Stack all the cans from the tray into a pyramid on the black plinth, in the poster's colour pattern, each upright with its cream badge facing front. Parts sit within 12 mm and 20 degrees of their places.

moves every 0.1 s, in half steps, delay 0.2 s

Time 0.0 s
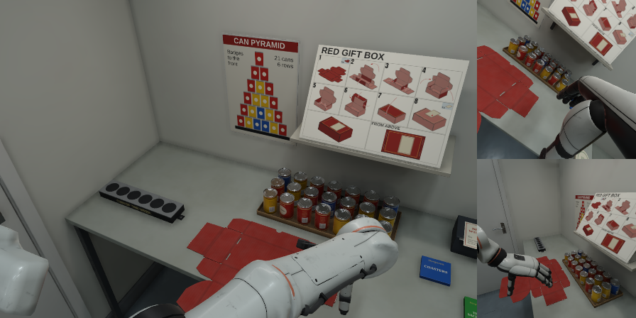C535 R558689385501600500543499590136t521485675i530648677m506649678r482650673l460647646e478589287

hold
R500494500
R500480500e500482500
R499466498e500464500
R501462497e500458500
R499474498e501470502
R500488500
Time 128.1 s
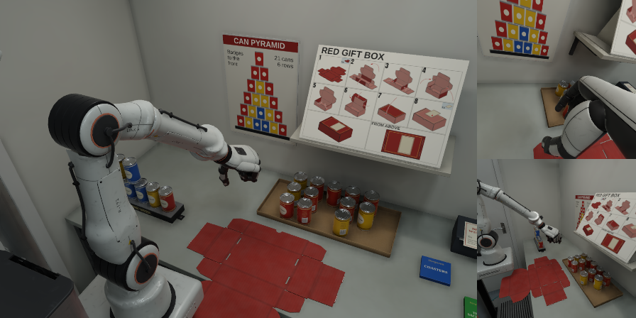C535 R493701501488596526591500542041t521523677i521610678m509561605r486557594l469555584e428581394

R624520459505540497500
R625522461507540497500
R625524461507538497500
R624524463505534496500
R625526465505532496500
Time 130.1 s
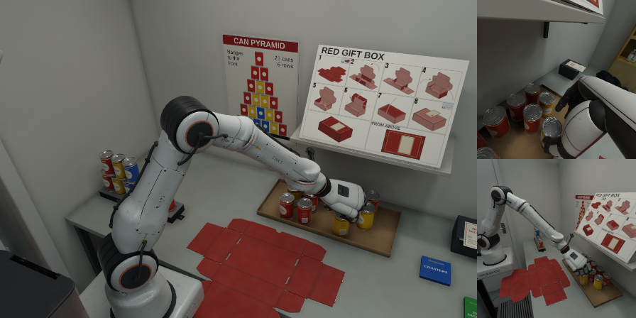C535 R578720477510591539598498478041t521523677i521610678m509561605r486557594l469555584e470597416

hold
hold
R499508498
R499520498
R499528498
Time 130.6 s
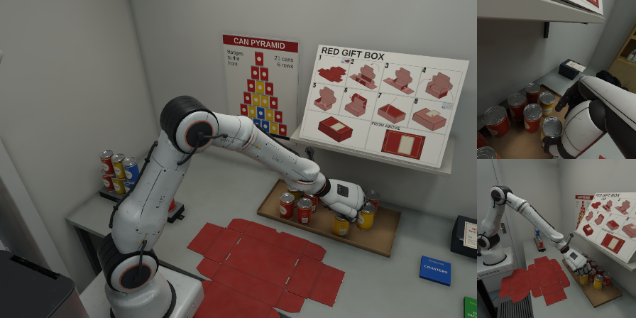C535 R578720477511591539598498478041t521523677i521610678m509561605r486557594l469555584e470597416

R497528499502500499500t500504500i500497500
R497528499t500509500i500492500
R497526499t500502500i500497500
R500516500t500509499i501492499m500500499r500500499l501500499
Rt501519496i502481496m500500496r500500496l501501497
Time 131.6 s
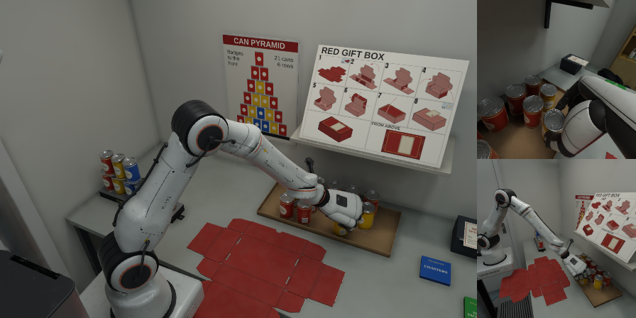C535 R578729478510591540598498478026t521534676i522601677m509561599r486557589l470557580e475601419

Rm500500496r500501496l500501497
Rm500500496r500501496l500501497
hold
R496498497t503530492i505471492m500501497r500501497l500501497
hold
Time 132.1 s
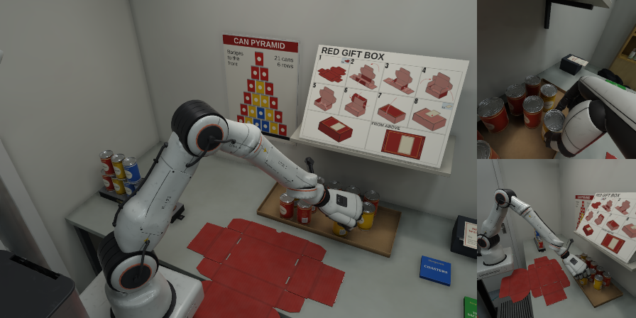C535 R578729478511591540598498478026t521533676i521600678m509561593r486558583l470558575e474601419

Rt503528493i504472493m500502498r499502498
hold
Rt502529492i503471492m500502499r499502499
hold
R498492496t503528493i504473493
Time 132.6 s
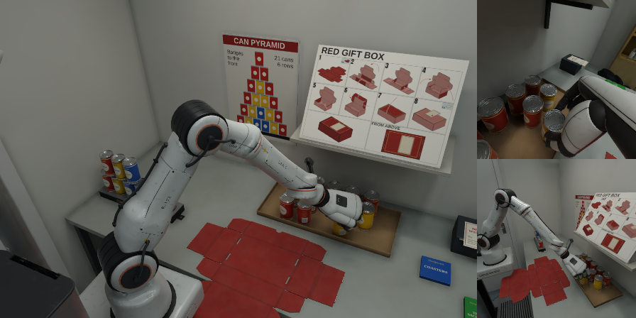C535 R578729477511591540598498478027t521533676i521601678m509563589r486560580l469559572e474601418

R498486496
R497470499t503527493
R491454500
R480436500
R463424502
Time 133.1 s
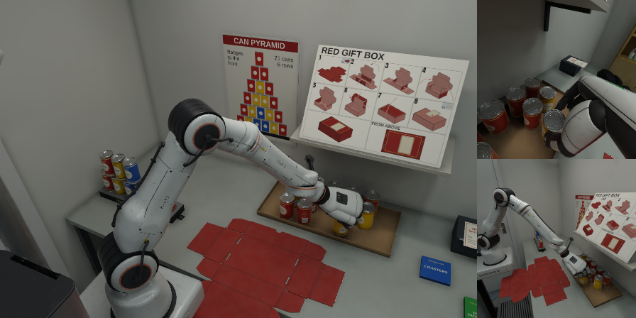C535 R578727477511591540598498478028t521533676i522601678m509564589r485561580l469559572e473599418

R443412507
R424406507
R410406511498496501500
R400412512498490501500
R394422515499482503500
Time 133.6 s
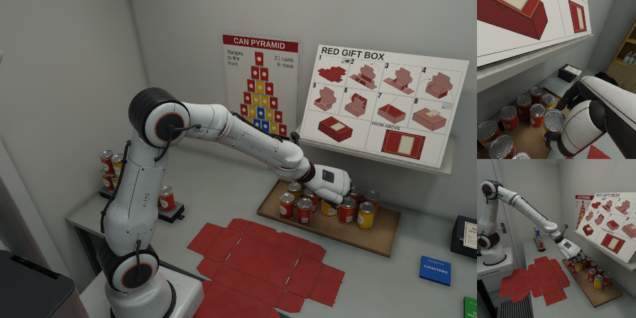C535 R564703479512591540597497478028t521533676i522601678m509564589r485561580l469559572e456589411

R390428516499476503500
R385438519499472503500
R380448521500468504500
R377460525500464504500
R374474528500460504500
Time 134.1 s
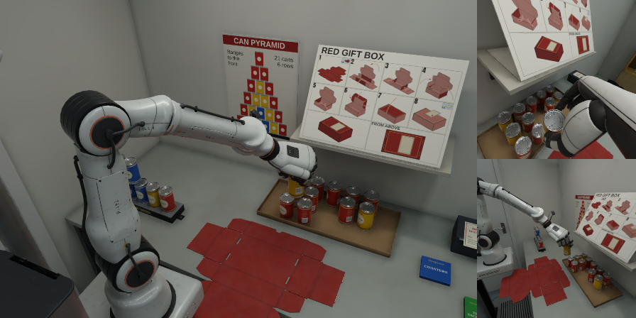C535 R535683483505591540600496496028t521533676i522601678m509564589r485561580l469559572e431581395

R372488529500456504500
R371500532502454504500
R373506536501452502500
R373510536499450503500
R376510537500450504500
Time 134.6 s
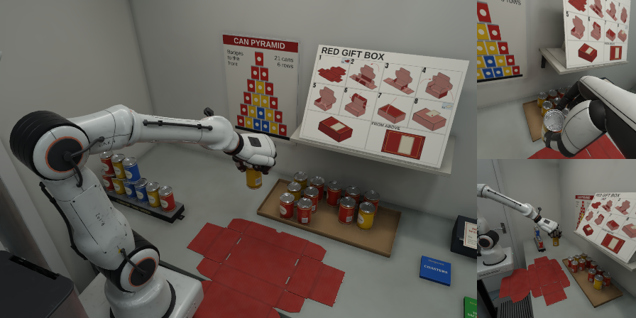C535 R500679491490592539594497533028t521533676i522601678m509564589r485561580l469559572e416582380

R375512539503450505500
R374512542503448505500
R374514542502448504500
R373514545502448504500
R375514545502446504500
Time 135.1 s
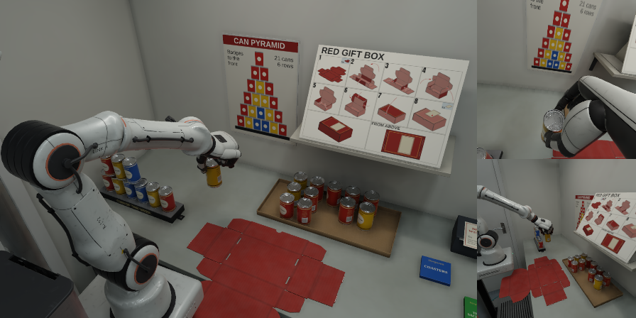C535 R466683501474592529570497571028t521533676i522601678m509564589r485561580l469559572e416583374

R376516547503444505500
R377518549501446506500
R378518551503446505500
R376518552503444505500
R384518550502446504500
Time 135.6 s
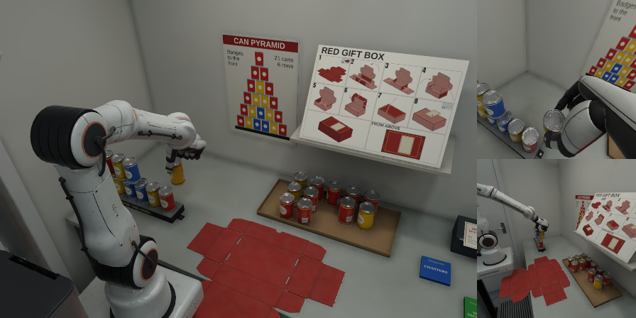C535 R432688513463592512527498596028t521533676i522601678m509564589r485561580l469559572e424581384

R392518549502448504500
R416516537503458505500
R447510523503472505500
R474504510503486505500
R490498502502496504500
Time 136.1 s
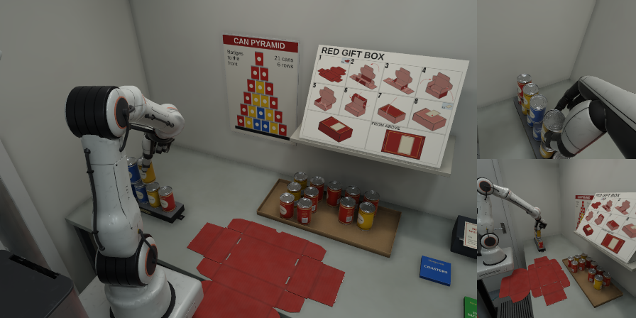C535 R404694524462592494481499598028t521533676i522601678m509564589r485561580l469559572e428583408

R499498498
hold
hold
hold
hold
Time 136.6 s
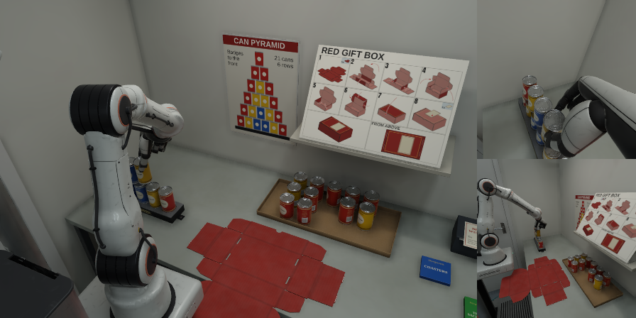C535 R402694525461592493478498597028t521533676i522601678m509564589r485561580l469559572e429584412

R504498498
hold
hold
Rt504528493i503473492
hold
R501498497
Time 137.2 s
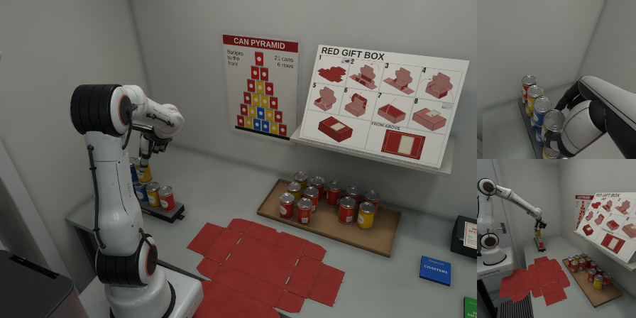C535 R402695525460592493478498598028t521533676i522601678m509564589r485561580l469559572e429584412

R499506498
R497514499t503530492i504471492
R497518499
R500516500
R502512499
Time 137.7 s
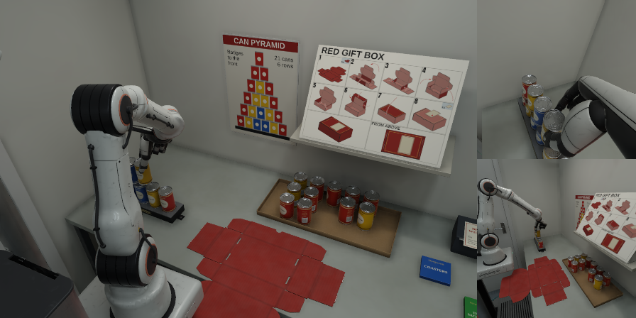C535 R402696526460592493478498598028t522533676i522600678m509564589r485561580l469559572e429584413

R501510497t502523495i503478495
Rt501508499i501493499
R501502497t500499500i500501500
Rt500499500
Rt500499500i500502500
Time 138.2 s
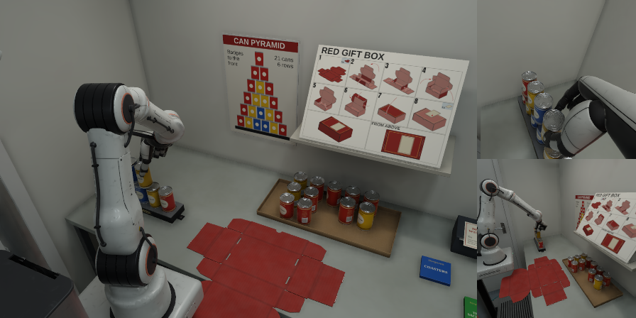C535 R401700526460591493478498598028t522533676i522600678m509564589r485561580l469559572e429585416

Rt500498500i500502500
Rt500494500i500505500m500499503r500499502l500499502
R501498497t499492500i499507500m500499508r500498506
Rt499494500i499505500m500499508r500498505l501497507
Rt499498500m500500509r500498510l501499504
R501494497m500499508r500499507l501498507
R501482497m500499507r500499506l501499506
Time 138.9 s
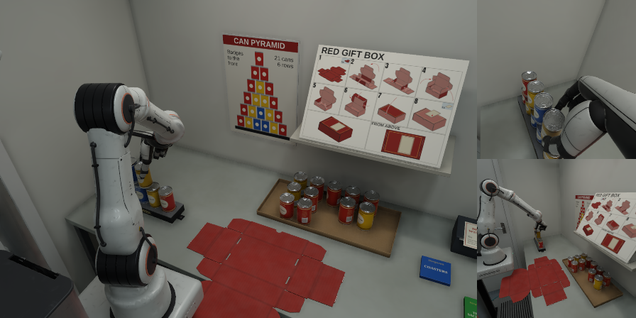C535 R402700526460592493478498598042t522523677i521609678m509563596r486559585l469558575e429585416

R504468498502502499500r500500503l501499505
R510454498501510497500
R522444496500520496500
R556444496500532491500
R591448497500542487500
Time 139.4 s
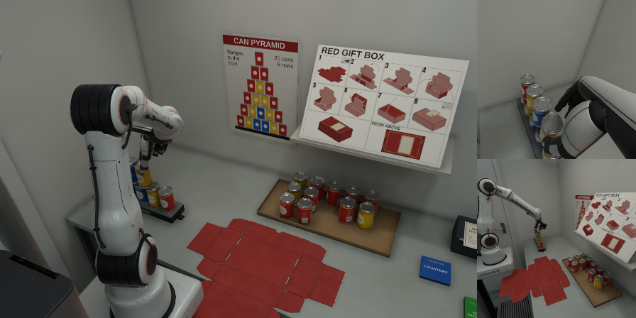C535 R402696526461592494480497598041t521523677i521610678m509562605r486557593l470555584e428583411

R614460493498546487500
R623476488496548486500
R628488486496548486500
R628498481495546485500
R627510473493544486500m500500501
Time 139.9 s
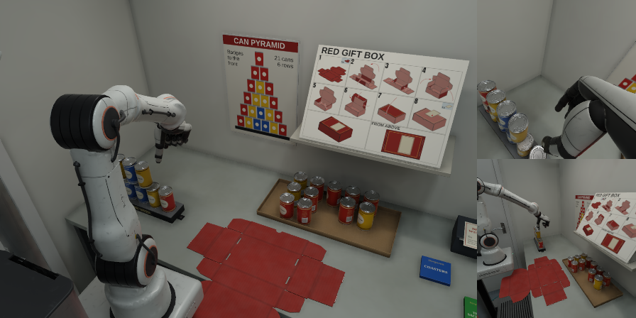C535 R427683525469595507519499598041t521523677i521610678m509562605r486557593l470556584e427581395

R623518471493542486500
R622526464493542486500
R619536462491542486500
R615546459490542489500
R613552458490540489500
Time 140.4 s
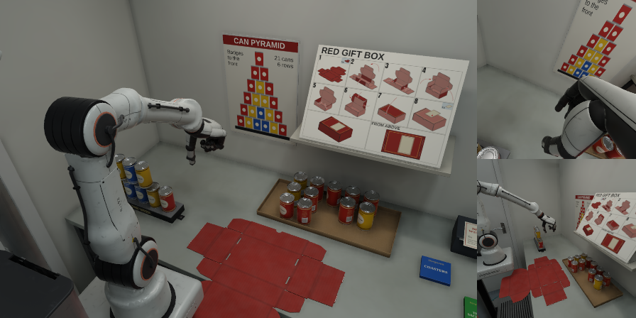C535 R461686519483598513557499582041t521523677i521610678m509562606r486557593l470556584e426581392

R613556458490538489500
R612556461490536489500
R613556467489536492500
R614556470489536492500
R617556476489534492500
